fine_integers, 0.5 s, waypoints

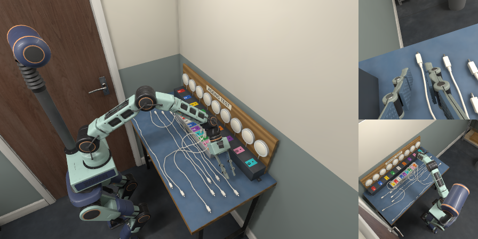R 605 -397 85, 1 -70 -71, -100 3 -4, 24. Base. Camera 117 -855 1024, 32 67 -66, 89 -46 -4
60497,-39666,8475,17368,-18099,7506,2400,0,0,0

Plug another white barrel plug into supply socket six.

60387,-39775,7187,17231,-17013,7997,2400,-3,-5,0
